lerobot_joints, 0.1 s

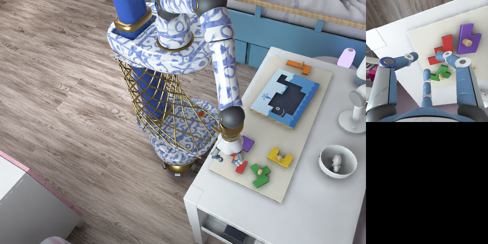R joints 26 56 -12 88 15 38 -94, 491 -293 778, 0 0 -100, 65 76 0, 42, tips 0 -29 146, 25 15 147, -25 14 147. Torso joints 541. Base. Camera 720 -752 1729, -39 43 -81, 82 57 -10
{"j1.pos": 26.2, "j2.pos": 55.7, "j3.pos": -11.6, "j4.pos": 87.6, "j5.pos": 15.1, "j6.pos": 38.4, "j7.pos": -94.2, "grip.pos": 30, "thumb_x.pos": 0.0, "thumb_y.pos": -29.3, "thumb_z.pos": 146.3, "index_x.pos": 25.0, "index_y.pos": 14.5, "index_z.pos": 146.8, "middle_x.pos": -24.8, "middle_y.pos": 14.5, "middle_z.pos": 146.8, "t1.pos": 541.3, "forward.pos": 0.0, "left.pos": 0.0, "turn_left.pos": 0.0}

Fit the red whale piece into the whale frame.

{"j1.pos": 24.2, "j2.pos": 55.2, "j3.pos": -11.4, "j4.pos": 88.7, "j5.pos": 15.0, "j6.pos": 37.8, "j7.pos": -92.8, "grip.pos": 30, "thumb_x.pos": 0.0, "thumb_y.pos": -29.6, "thumb_z.pos": 146.1, "index_x.pos": 25.2, "index_y.pos": 14.8, "index_z.pos": 146.9, "middle_x.pos": -25.1, "middle_y.pos": 14.7, "middle_z.pos": 146.9, "t1.pos": 541.3, "forward.pos": -0.1, "left.pos": 0.0, "turn_left.pos": 0.0}
